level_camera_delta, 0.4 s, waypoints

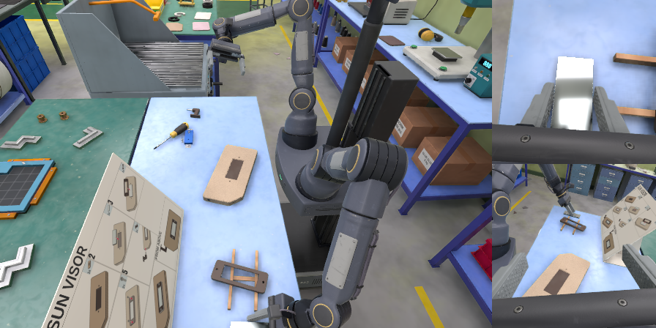R -51 444 955, 13 27 -95, -94 -28 -21, 110. L 45 766 196, -68 73 1, 2 0 100, 45. Camera 787, 3 70 72, 100 -4 0

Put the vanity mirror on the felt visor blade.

R500500500500500500500 L500440540500520500494
